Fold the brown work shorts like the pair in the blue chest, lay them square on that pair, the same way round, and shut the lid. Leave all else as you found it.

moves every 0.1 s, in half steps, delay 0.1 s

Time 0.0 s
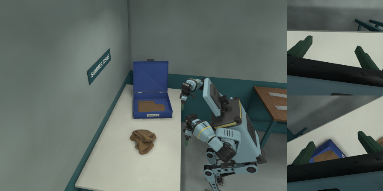C533 R593762608499600500462500408110e647731659 L584771509500600500462500407110e624731444

hold
R502480513503502507500
R504450533507504516500
R507428546508504521500
R507422551510506522500
R507424551513506522500
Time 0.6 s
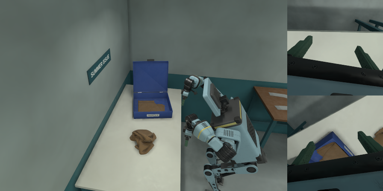C533 R594751616488599505460500409110e652727661 L584771509500600500462500407110e624731444

R505424550512506523500e543464510
R504422551510506522500e539472509
R507422551510506522500e526486511
R505444538508504517500e513496510
R501476517e504500505
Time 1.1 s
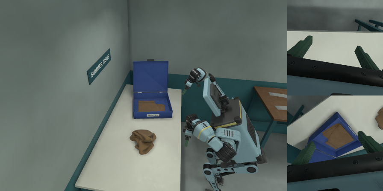C533 R596731629468593516455499411110e662719664 L584771509500600500462500407110e624731444

hold
hold
R500500500
B502502501
B508507505
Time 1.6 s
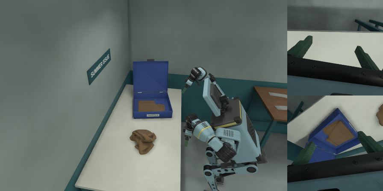C533 R596729630467593517454500411110e662719665 L584771509500600500462500407110e624731444

B516513511
B524520517
B531526521
B537530524
B540534526
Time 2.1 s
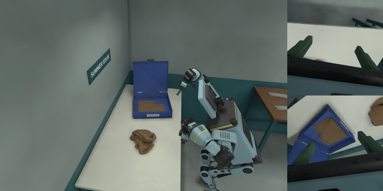C533 R578729619466593515459500409110e646719659 L573771497500600500467500406110e618730437

B542536528
B542536529
B541535528
B538532526
B534529523
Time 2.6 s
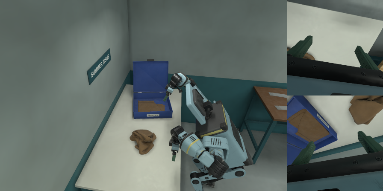C533 R544729596465593511469500405110e608719642 L551771474500600500477500403110e603731419

B528524519
B522518514
B514511509
B506505505
hold
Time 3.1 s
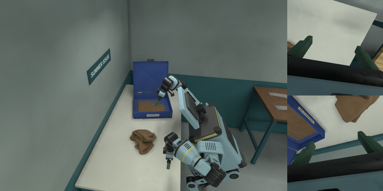C533 R526729581464593510474500403110e585719630 L541772460501600501483501401110e595731406

hold
hold
hold
hold
hold
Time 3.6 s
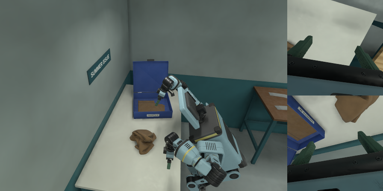C533 R527729581464593509474500403110e585719630 L542771460500600500483500401110e595730406

hold
R494528499500490496492 L490510531500506500492
R488556500502480489485 L479520565500512500485
R485570502501476487500 L474524580500514500500
R486568501501474487492 L476522579500514500492
R488564497501474487500 L477522577502516501500
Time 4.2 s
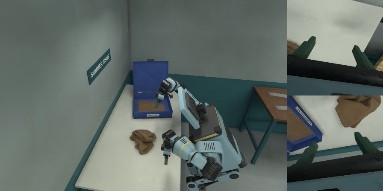C533 R525739581469595506486502401095e581725632 L538775471501600500476500403095e589724413

R487564499501476487493 L477522577502516501493
R486566501501476487500 L476522579500514500500e441492551
R487568502501476487492 L476522579500514500492e431510545
R487566499501476487500 L475524576502514501500e429520543
R487566499501476487493 L475524576502514501493e433524546
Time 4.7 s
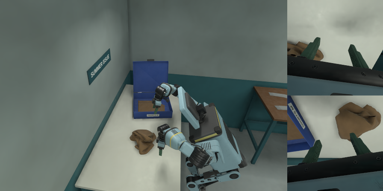C533 R521756581480598502509504401072e576735636 L532781492501600499463500407072e574719428

R488566500501476487500 L477522577502514501500e432528550
R488564500500476488492 L476522574500514500492e437530550
R488554500501478491500 L479520565500512500500e446530547
R490548501501482491500 L483518555502510501500e451536538
R493542500501484491493 L486514550502508501492e441566527
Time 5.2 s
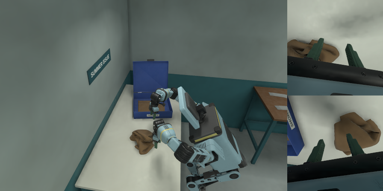C533 R518773581491600500531502405057e571744636 L526787511501600499452500412057e557727441

R493536500501486494500 L489512540500508500500e429606520
R493530500501490494500 L491510523500504500500e440610515
R494526499500490496500 L494504506e470566503
R496524500500490496500 Le491524499
R497522501500492496500
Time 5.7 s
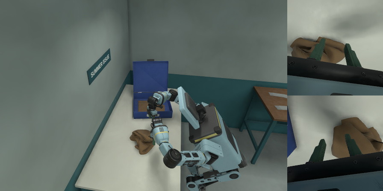C533 R516783581498600500543501410050e568749635 L523789520500600500447500415049e543747446

R497516501500494496500
hold
L500500500
hold
hold
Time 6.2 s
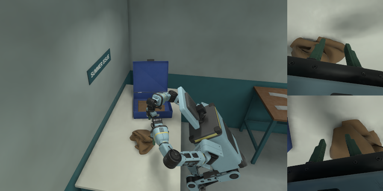C533 R515786581500600500547500412050e567751635 L523789520500600500447500415049e543748446

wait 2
L497500501502500501500
L494502499502500504500
L488502497501498505500
L483502497503498507500e505494491
L477502495504498509500e507492488
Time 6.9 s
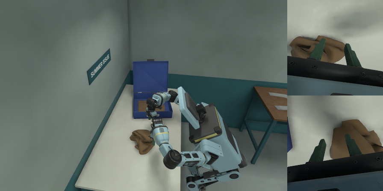C533 R515786581500600500547500412050e567751635 L522789520498600501447500415049e543748446

L472502492504500512500e509492485
R500502500 L467502492507500516500e510492483
L463502492507500516500e511492481
L458500488507500519500e512492479
L453498485508500521500e515492476
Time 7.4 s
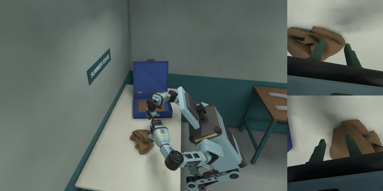C533 R515786581500600500547500412050e567751635 L514790518486599506448498415049e545746442

L450496482508502526500e516494474
L445494478507502527500e517494473
L443492475507504527500e518496471
L441488474507506530500e521494469
L442486469506506532500e524496465
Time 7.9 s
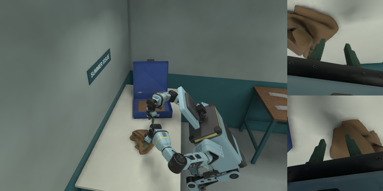C533 R515786581500600500547500412050e567751635 L500789513465593513448492415049e550744435

L441482466505508534500e526494464
L440478464504512535500e529492464
L444474461503514537500e531498460
L449472460500514538500e532502459
L455472459499516539500e534502460
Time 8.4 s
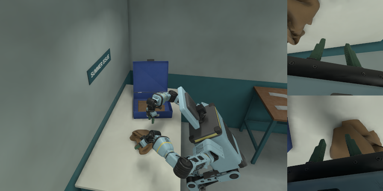C533 R515786581500600500547500412050e567751635 L484784504439576522444479420049e557743425

L462470458498520541500e537504459
L468470460497522540500e538508457
L477472460494524541500e539512458
L489476465492528540500e541514459
L500480469491530539500e542520458
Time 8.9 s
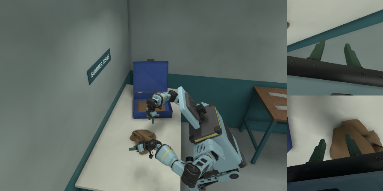C533 R515786581500600500547500412050e567751635 L474776493421551534442456431049e566744414

L509482473489532540500e543520460
L521490477488534539500e546524460
L535496481488536539500e547530461
L548500487488538539500e550536460
L559504491487538537500
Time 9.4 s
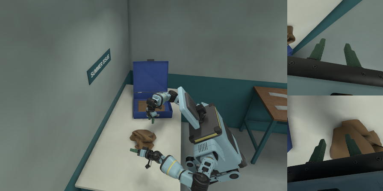C533 R515786581500600500547500412050e567751635 L478772486420525555446429454049e578751404

L562504494488536535500
L559498496492530533500
L548492494496520526500
L535486493499512521500
L524478491501508517500
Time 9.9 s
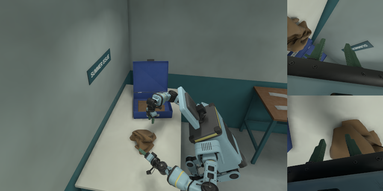C533 R515786581500600500547500412050e567751635 L493772484434508575461411475049e590761396

L517476492502504513500
L516472493504502512500
L515472495504500512500
L514472499504502512500
L514472504504502512500
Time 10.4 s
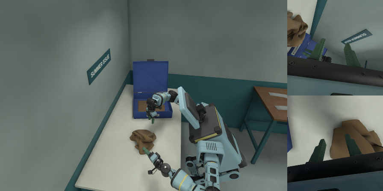C533 R515786581500600500547500412050e567751635 L499765482436497577473407474049e595767393

L515474507504504512500
L515472509506506513500
L514472511507506511500
L513472513509506512500
L509472512509510512500e484532504
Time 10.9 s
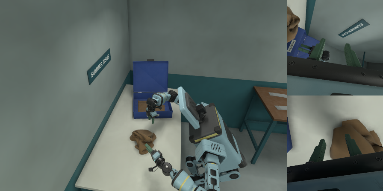C533 R515786581500600500547500412050e567751635 L503758484440486579482406470049e596773393

L502474513512512512500e477536507
L493474515513516513500e464540513
L488484521514522511500
L481492528512526507500
L477506538509530505500
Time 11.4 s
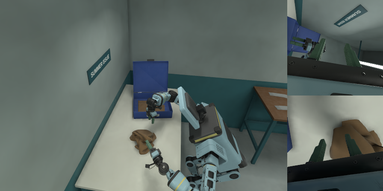C533 R515786581500600500547500412050e567751635 L502752487453471584488408462049e588783396

L474518550502534501500
L475532564494538499500e416532557
L477540577487538494500e414524565
L480552586479536492500e420512566
L485556589470536491500e423498568
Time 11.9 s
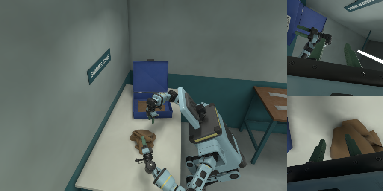C533 R515786581500600500547500412050e567751635 L496757502482472594476408468049e567793409

L490560590464534490500e429488571
L492564586460530489500e432478573
L495566581455526489500e439470573
L496566572451522489500e444464573
L497562563448518489500e451460573
